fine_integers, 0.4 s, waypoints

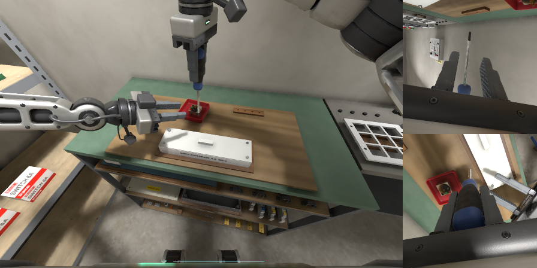R 469 9 264, 0 -1 -100, -90 44 0, 29. L 442 66 164, 44 -83 -34, 90 42 11, 32. Base. Head 0 50. Camera 117 0 449, 64 0 -77, 0 -100 0
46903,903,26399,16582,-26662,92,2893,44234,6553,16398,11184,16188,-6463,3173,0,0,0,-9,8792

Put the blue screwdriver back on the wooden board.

46887,942,26409,25926,-17705,46,0,44508,4819,18294,8592,15014,-7130,3173,-2,-1,3,-5,8776
